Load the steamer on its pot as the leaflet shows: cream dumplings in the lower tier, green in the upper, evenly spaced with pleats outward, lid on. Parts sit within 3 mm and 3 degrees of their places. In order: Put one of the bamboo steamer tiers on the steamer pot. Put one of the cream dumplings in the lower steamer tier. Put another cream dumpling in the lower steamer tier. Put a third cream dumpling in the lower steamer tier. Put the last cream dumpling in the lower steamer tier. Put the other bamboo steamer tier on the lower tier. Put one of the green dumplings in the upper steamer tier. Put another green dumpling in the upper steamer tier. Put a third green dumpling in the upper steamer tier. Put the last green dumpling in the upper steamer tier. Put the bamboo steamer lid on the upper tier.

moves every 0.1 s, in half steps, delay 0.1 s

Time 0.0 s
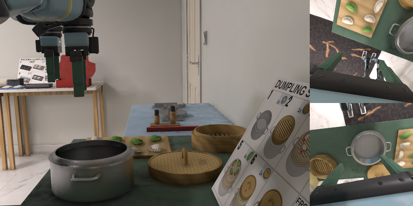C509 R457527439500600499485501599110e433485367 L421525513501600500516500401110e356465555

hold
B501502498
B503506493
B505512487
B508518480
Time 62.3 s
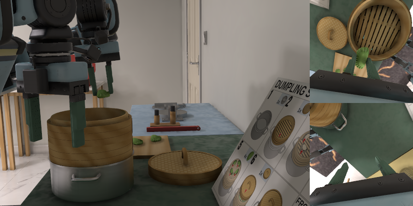C509 R457541383500600500589500455081e397491335 L466532468509600501401509491030e453488543

L530508435499504496500
L525510451499504496500
L516514472
L507512487
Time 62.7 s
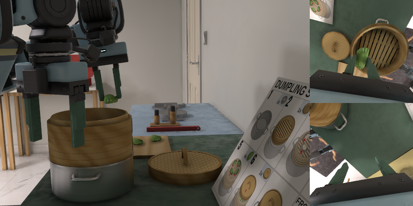C509 R457541383500600500589500455081e397491335 L472533453512599501401512494030e455488528

L502508496
hold
L501502502
hold
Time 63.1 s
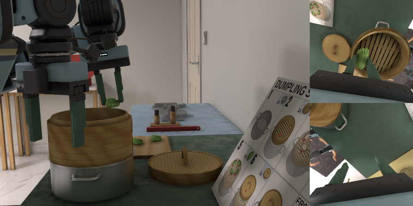C509 R457541383500600500589500455081e397491335 L473535451512599501401512495030e455489527

hold
hold
hold
L497514497500502500500
L495530494502502499500
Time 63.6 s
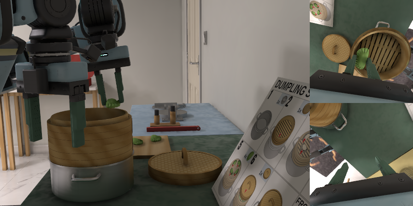C509 R457541383500600500589500455081e397491335 L473535451512599501401512495030e455489527

L496544495
L500548500
L501544502
L503532500
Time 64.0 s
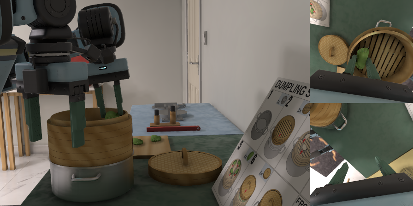C509 R457541383500600500589500455081e397491335 L473544451513599501401513495030e457494526

L500520500
L500508500500500500507
hold
hold
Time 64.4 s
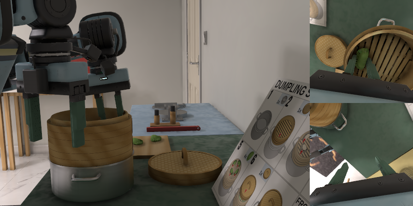C509 R457541383500600500589500455081e397491335 L473549451513599501401513496030e457496526

hold
hold
hold
L497492500
L494480499e496482501
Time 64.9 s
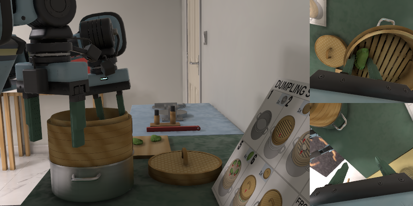C509 R457541383500600500589500455081e397491335 L473549451513599501401513495037e457496526

L492462499
L491448505
L497442531498496501500
L505448563500494503503
